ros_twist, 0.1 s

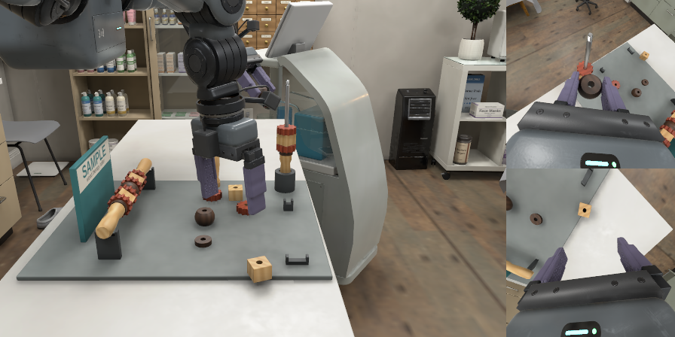R 358 -387 185, 9 0 -100, 71 -70 7, 94. L 418 75 253, 54 -54 -64, -71 -70 0, 42. Camera 384 -1022 476, 1 93 -36, 100 -1 0

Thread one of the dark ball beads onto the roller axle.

right_twist: {linear: {x: 0.000, y: 0.000, z: 0.000}, angular: {x: 0.00, y: 0.00, z: 0.00}}
right_gripper: {position: 0.094}
left_twist: {linear: {x: 0.055, y: -0.032, z: 0.194}, angular: {x: 0.00, y: 0.08, z: -0.21}}
left_gripper: {position: 0.032}
